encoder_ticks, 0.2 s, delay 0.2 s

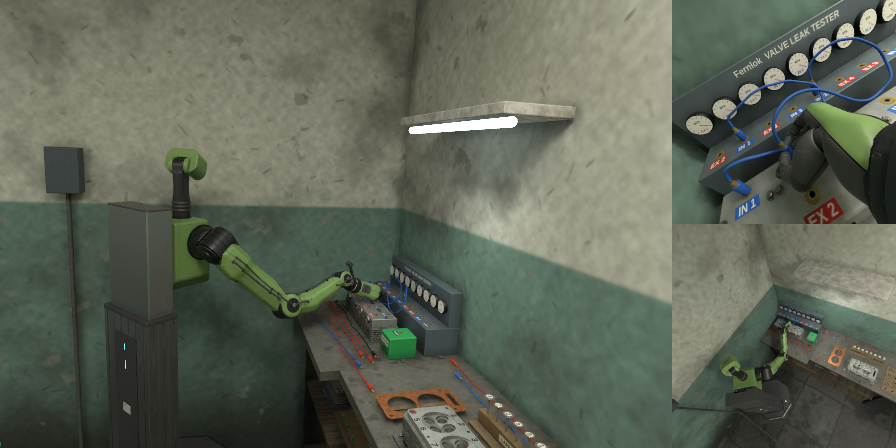R joints 36 25 69 -47 96, 741 -417 901, 82 25 -52, 24 -97 -7, 0, tips 16 36 105, 19 58 108, 7 45 62, -10 43 56. Torso joints 636. Base. Camera -886 -1331 1513, 81 57 -16, 58 -81 5
2453,2328,2835,1516,3138,0,16,36,105,19,58,108,7,45,62,-10,43,56,636,0,0,2048

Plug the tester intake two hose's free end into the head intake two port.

2457,2329,2833,1497,3130,0,22,61,89,24,33,90,7,45,62,-10,44,55,636,0,0,2048
